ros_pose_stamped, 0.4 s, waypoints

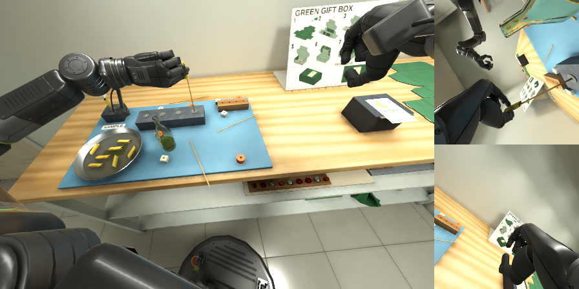R 494 -97 254, 46 4 -89, 85 29 45, 5, tips 17 32 106, 18 62 108, 6 43 74, -10 40 66, -22 39 59. L 512 274 212, 95 -27 -14, 27 96 -5, 2, tips 15 -34 125, 16 -57 125, 6 -44 73, -9 -41 64, -21 -39 58. Base. Head 20 43. Camera 151 29 397, 57 25 -79, 34 -94 -6
right_pose: {position: {x: 0.4940, y: -0.0975, z: 0.2543}, orientation: {x: 0.576, y: 0.783, z: 0.156, w: 0.177}}
right_gripper: {position: 0.0052}
right_thumb: {thumb_x: 0.0172, thumb_y: 0.0322, thumb_z: 0.1064}
right_index: {index_x: 0.0182, index_y: 0.0617, index_z: 0.1079}
right_middle: {middle_x: 0.0062, middle_y: 0.0430, middle_z: 0.0744}
right_ring: {ring_x: -0.0096, ring_y: 0.0399, ring_z: 0.0657}
right_little: {little_x: -0.0216, little_y: 0.0389, little_z: 0.0595}
left_pose: {position: {x: 0.5122, y: 0.2743, z: 0.2119}, orientation: {x: 0.086, y: 0.750, z: -0.107, w: 0.647}}
left_gripper: {position: 0.0015}
left_thumb: {thumb_x: 0.0149, thumb_y: -0.0339, thumb_z: 0.1246}
left_index: {index_x: 0.0159, index_y: -0.0569, index_z: 0.1253}
left_middle: {middle_x: 0.0061, middle_y: -0.0439, middle_z: 0.0726}
left_ring: {ring_x: -0.0095, ring_y: -0.0407, ring_z: 0.0645}
left_little: {little_x: -0.0209, little_y: -0.0393, little_z: 0.0582}
base: {forward: 0.0000, left: 0.0000, turn_left: 0.000}
head: {pan: 0.349, tilt: 0.750}

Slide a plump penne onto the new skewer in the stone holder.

right_pose: {position: {x: 0.4939, y: -0.0974, z: 0.2544}, orientation: {x: 0.576, y: 0.783, z: 0.156, w: 0.177}}
right_gripper: {position: 0.0054}
right_thumb: {thumb_x: 0.0172, thumb_y: 0.0321, thumb_z: 0.1063}
right_index: {index_x: 0.0183, index_y: 0.0614, index_z: 0.1077}
right_middle: {middle_x: 0.0062, middle_y: 0.0432, middle_z: 0.0746}
right_ring: {ring_x: -0.0096, ring_y: 0.0399, ring_z: 0.0658}
right_little: {little_x: -0.0214, little_y: 0.0389, little_z: 0.0595}
left_pose: {position: {x: 0.5122, y: 0.2747, z: 0.1530}, orientation: {x: 0.090, y: 0.774, z: -0.100, w: 0.619}}
left_gripper: {position: 0.0000}
left_thumb: {thumb_x: 0.0150, thumb_y: -0.0364, thumb_z: 0.1240}
left_index: {index_x: 0.0159, index_y: -0.0553, index_z: 0.1248}
left_middle: {middle_x: 0.0061, middle_y: -0.0438, middle_z: 0.0723}
left_ring: {ring_x: -0.0096, ring_y: -0.0409, ring_z: 0.0645}
left_little: {little_x: -0.0215, little_y: -0.0392, little_z: 0.0587}
base: {forward: -0.0002, left: -0.0001, turn_left: 0.000}
